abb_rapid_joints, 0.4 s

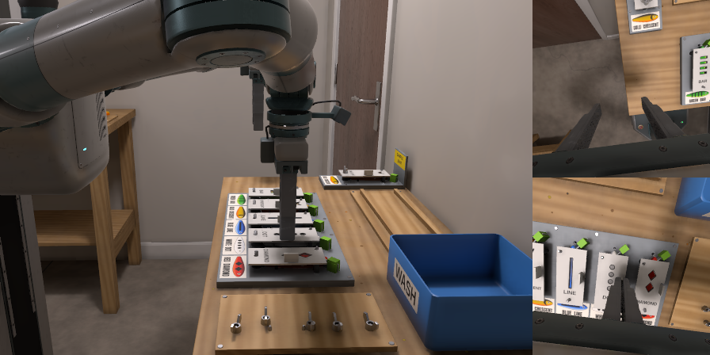R joints 109 40 -111 125 -83 75 -99, 490 -173 38, 0 0 -100, 0 -100 0, 3. L joints 93 63 -73 128 104 -105 68, 449 324 135, 0 0 -100, 2 -100 0, 80. Torso joints 624. Base. Camera 427 -909 350, 4 96 -28, 100 -4 0
T_ROB_R: MoveAbsJ [108.8,39.8,-111.0,124.6,-83.1,74.9,-98.8], vmax, fine, tool0;
T_ROB_R: g_MoveTo 2.8;
T_ROB_L: MoveAbsJ [93.0,63.3,-72.7,128.1,103.7,-104.9,67.9], vmax, fine, tool0;
T_ROB_L: g_MoveTo 80.3;
Set_torso [624.0];
Set_base [0.0,0.0,0.0];

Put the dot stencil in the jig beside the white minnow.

T_ROB_R: MoveAbsJ [108.6,39.7,-111.1,124.6,-83.2,74.8,-98.7], vmax, fine, tool0;
T_ROB_R: g_MoveTo 14.8;
Set_base [0.0,0.1,0.0];
